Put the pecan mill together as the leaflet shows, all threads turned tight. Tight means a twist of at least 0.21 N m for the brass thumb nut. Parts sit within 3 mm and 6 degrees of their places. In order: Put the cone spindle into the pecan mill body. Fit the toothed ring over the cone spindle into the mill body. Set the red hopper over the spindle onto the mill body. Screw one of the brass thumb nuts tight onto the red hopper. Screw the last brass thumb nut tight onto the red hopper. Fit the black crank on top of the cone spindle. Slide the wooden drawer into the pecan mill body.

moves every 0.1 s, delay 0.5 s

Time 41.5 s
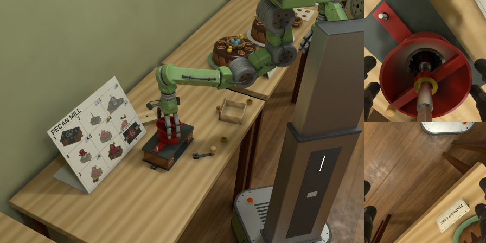C540 R666746687500600500403500477126t518426647i518574647m482574647r482426647e686712618 L489776576500600500466500594118t519567647i518433647m482433647r482567647e563722595

L477485493
L469487492
L467490492
L471492493
L483495495
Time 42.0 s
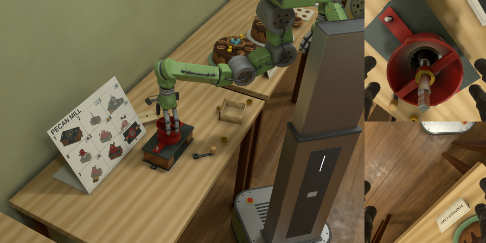C540 R666746687500600500403500477126t518426647i518574647m482574647r482426647e686712618 L486769576500600500466500594118t519567647i518433647m482433647r482567647e560719594

hold
hold
hold
hold
hold
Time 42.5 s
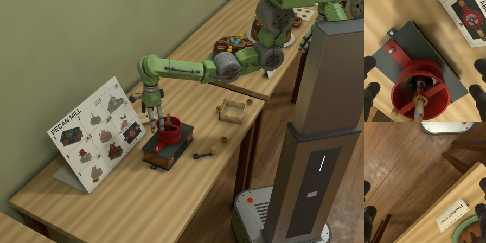C540 R666746687500600500403500477126t518426647i518574647m482574647r482426647e686712618 L471764572500600500466500594118t519567647i518433647m482433647r482567647e546713591

hold
L500500500
hold
hold
hold
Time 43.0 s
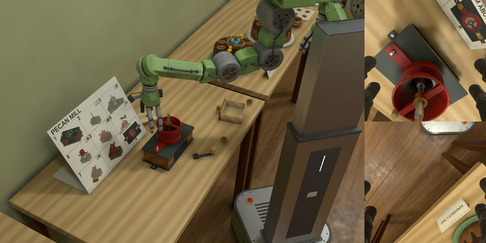C540 R666746687500600500403500477126t518426647i518574647m482574647r482426647e686712618 L472764572500600500466500594118t519567647i518433647m482433647r482567647e546713591

B497500500
B490499500
B479499500
B468498500
B457498499
B449497499
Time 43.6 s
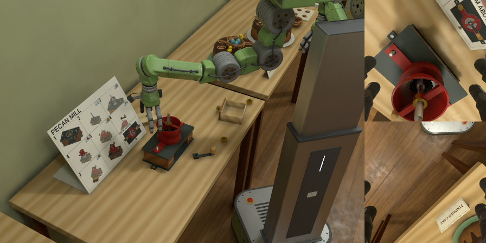C540 R666746687500600500403500477126t518426647i518574647m482574647r482426647e686712618 L472764572500600500466500594118t519567647i518433647m482433647r482567647e546713591

B443497499
B439496500
B438496500
B438496499
B441497499
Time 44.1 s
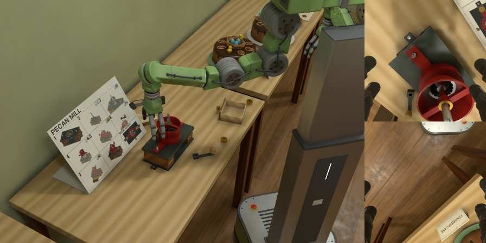C540 R671746670500600500403500477126t518426647i518574647m482574647r482426647e691712600 L476764555500600500466500594118t519567647i518433647m482433647r482567647e551713573

B445497499
B452497500
B460498500
B470499500
B481499499
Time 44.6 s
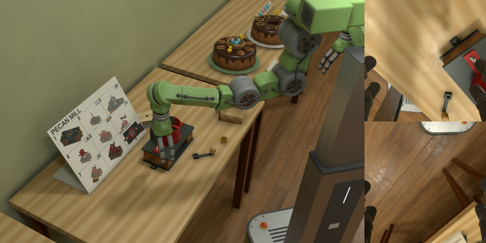C540 R681746638500600500403500477126t518426647i518574647m482574647r482426647e700712570 L486764525500600500466500594118t519567647i518433647m482433647r482567647e560713543

B492499500
hold
hold
hold
hold
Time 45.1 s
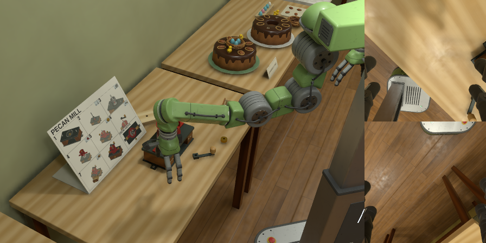C540 R687746619500600501403500477126t518426647i518574647m482574647r482426647e706712552 L491764505500600500466500594118t519567647i518433647m482433647r482567647e565713525

hold
L510503509t500497500i500502500m500502500r500497500
L519507524500498500500t500491500i500508500m500507500r500492500
L528512539500495500500t500488500i500511500m500511500r500488500
L533515548500492500500i500511500m500510500r500489500
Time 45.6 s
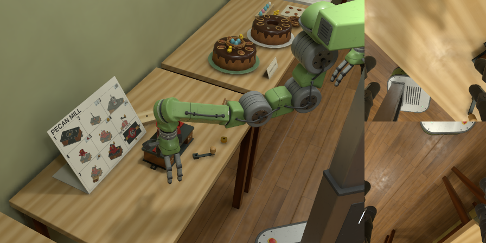C540 R686746621500600500403500477126t518426647i518574647m482574647r482426647e706712551 L491764507500600500466500594118t519567647i518433647m482433647r482567647e566713524

L537517553500489500500t500494500i500511500m500510500r500488500
L538518554501488500500t500496500i500511500m500511500r500488500
L539518553501487499500t500496500i500511500m500511500r500488500
L539519554501486499500t500494500i500511500m500511500r500488500
L538518554501486499500t500492500i500512500m500511500r500489500
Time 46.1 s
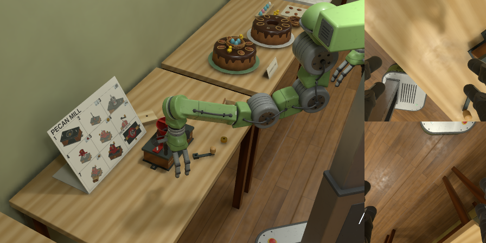C540 R687746620500600500403500477126t518426647i518574647m482574647r482426647e706712551 L501769520499600499460500592096t519556647i518443647m482443647r482556647e577719531

L539518554501487500500t500491500i500510500m500511500r500495500
L539518554501487500500t500491500i500505500m500505500r500495500
L539519555501487499500t500492500i500503500m500504500
L538519555501486499500t500496500
L538518554501487500500t500495500
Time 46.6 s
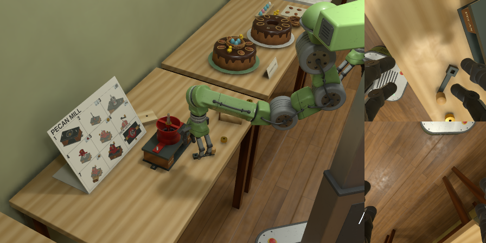C540 R687746620500600500403500477126t518426647i518574647m482574647r482426647e706712551 L522778548499600499440500580072t519547647i518459647m482458647r482539647e597728537

L535517550502489500500t500497499i500506499m500506499r500494499
L532515546502492499500t500498500i500501500m500501500r500500499
L525512537501495499500t500499500r500501500
L518509526i500498500m500498500
L509505514t500499500
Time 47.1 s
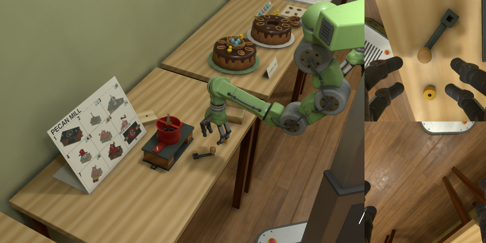C540 R687746620500600500403500477126t518426647i518574647m482574647r482426647e706712551 L542788577499600499423500563056t519537647i518465647m482465647r482534647e607734536

L503501505
hold
L500499499501500500500
L500502499
L500515500
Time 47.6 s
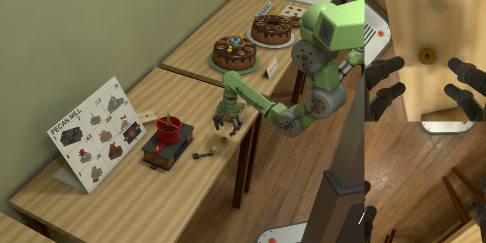C540 R687746620500600500403500477126t518426647i518574647m482574647r482426647e706712551 L554794593500600499418500557052t519534647i518467647m482466647r482534647e606736537

L499529501
L499532501
L500526500
L500514499
hold
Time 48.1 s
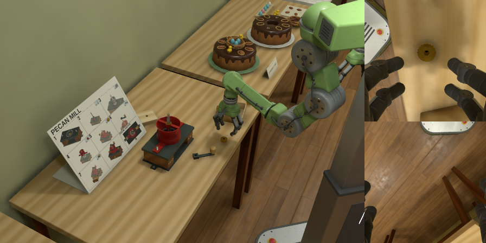C540 R687746620500600500403500477126t518426647i518574647m482574647r482426647e706712551 L554796594500600500418500557052t519534647i518466647m482466647r482534647e606737537

hold
hold
hold
hold
L500499500
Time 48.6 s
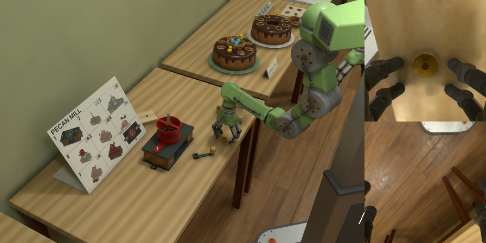C540 R687746620500600500403500477126t518426647i518574647m482574647r482426647e706712551 L553807594500600500418500557052t519534647i518466647m482466647r482534647e606739537

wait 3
Lt500486500i500508501
hold
Li500509500
Lt500496500i500509499
Lt500498500
hold
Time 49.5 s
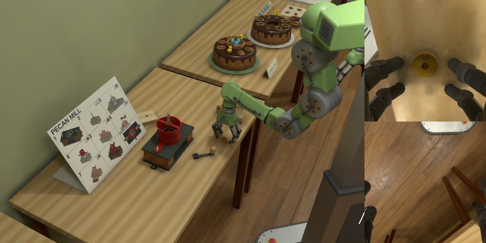C540 R687746620500600500403500477126t518426647i518574647m482574647r482426647e706712551 L553807594500600500418500557051t519534647i518466647m482466647r482534647e606739537

Lt500498500i500506500
Lt500497499i500508499
Li500509499
Lt499496498i500511498
Lt499495498i500511497
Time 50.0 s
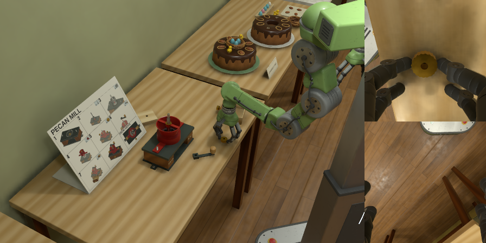C540 R687746620500600500403500477126t518426647i518574647m482574647r482426647e706712551 L553807594500600500418500557026t519520647i518478647m482466647r482534647e606739537

Lt499493497
L499498500
L494491500
L487482501500499500500
L475473503500498500500
L464466504500498500500
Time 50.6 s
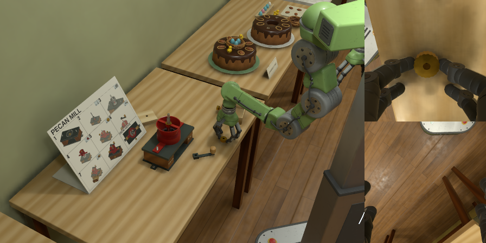C540 R687746620500600500403500477126t518426647i518574647m482574647r482426647e706712551 L553807594500600500418500557024t518522647i518481647m482466647r482534647e606739537

L455461505500497500500
L449460506500496500500
L443464507500496500500
L441471507499496501500
L443482507499497501500
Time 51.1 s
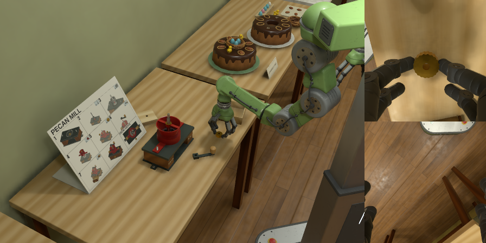C540 R687746620500600500403500477126t518426647i518574647m482574647r482426647e706712551 L543797595500600500416500555024t517521646i518481647m482466647r482534647e600737543

L449492506500497501500
L463499504
L477502502
L490502501
hold
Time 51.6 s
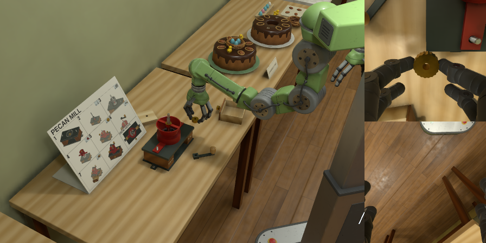C540 R686746620500600500403500477126t518426647i518574647m482574647r482426647e706712551 L514781600500600500413500549024t517521646i518481647m482466647r482534647e577727556

hold
hold
hold
hold
hold
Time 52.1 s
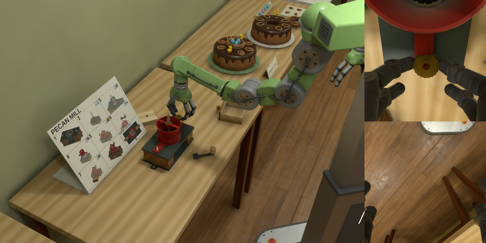C540 R686746620500600500403500477126t518426647i518574647m482574647r482426647e706712551 L502782601500600500412500548024t517521646i518481647m482466647r482534647e568723560

hold
hold
L503499499
L503500499499500499500
L503501499498500498500
L502503499
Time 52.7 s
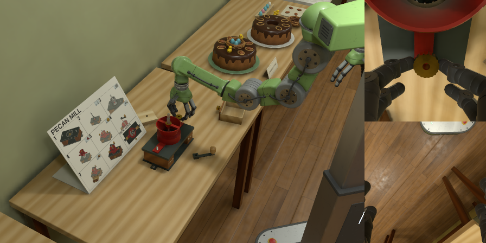C540 R686746620500600500403500477126t518426647i518574647m482574647r482426647e706712551 L502782601500600500412500548024t517521646i518481647m482466647r482534647e568723560

L501504499
L501505499
L501505499
L501505499
L501503499
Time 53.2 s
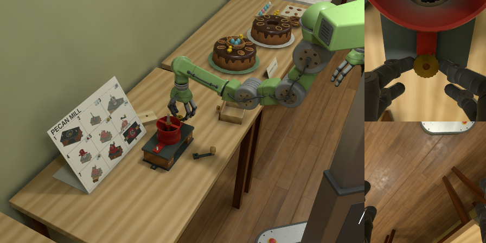C540 R686746620500600500403500477126t518426647i518574647m482574647r482426647e706712551 L503783601501600498412502548024t517521646i518481647m482466647r482534647e567723561

hold
hold
hold
L501499499
L502500501499500501500t501501500i500502499m500504500r500496500
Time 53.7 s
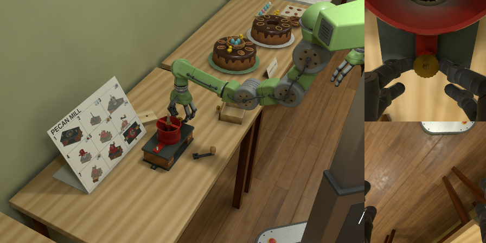C540 R686746620500600500403500477126t518426647i518574647m482574647r482426647e706712551 L503786601502600498412502548024t517521646i518481647m482466647r482534647e567724561

L504501508496500504500m500510500r500491500
L503501515494500506500t501498499i500506498m500504499r500497499
L495500519t500493498i500513496m500507498r500493498
L488499515t500501500i500500499m500498500r500502500
L488499498i500498499m500504501r500495501
L490499482i500498498
L486500475t500502501
